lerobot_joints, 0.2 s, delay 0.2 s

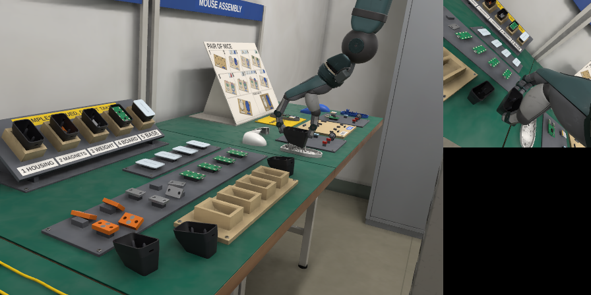R joints 90 41 130 -28 0, 70 -455 92, 0 0 -100, 0 -100 0, 53, tips 15 11 125, 23 79 125, 6 79 125. Torso joints 730. Base. Camera 1013 -164 310, -85 -44 -28, -48 87 8
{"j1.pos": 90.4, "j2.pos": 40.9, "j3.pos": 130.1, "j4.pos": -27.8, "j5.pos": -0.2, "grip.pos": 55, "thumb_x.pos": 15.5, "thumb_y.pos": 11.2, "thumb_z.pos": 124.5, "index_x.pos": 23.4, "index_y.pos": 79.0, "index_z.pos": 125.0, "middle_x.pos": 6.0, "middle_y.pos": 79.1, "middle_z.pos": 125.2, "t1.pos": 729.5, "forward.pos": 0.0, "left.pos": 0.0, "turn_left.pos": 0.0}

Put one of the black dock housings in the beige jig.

{"j1.pos": 90.4, "j2.pos": 40.9, "j3.pos": 130.1, "j4.pos": -27.8, "j5.pos": -0.2, "grip.pos": 39, "thumb_x.pos": 15.2, "thumb_y.pos": 19.7, "thumb_z.pos": 123.5, "index_x.pos": 22.9, "index_y.pos": 74.7, "index_z.pos": 124.6, "middle_x.pos": 6.0, "middle_y.pos": 74.9, "middle_z.pos": 124.5, "t1.pos": 729.5, "forward.pos": 77.3, "left.pos": -0.5, "turn_left.pos": -0.3}
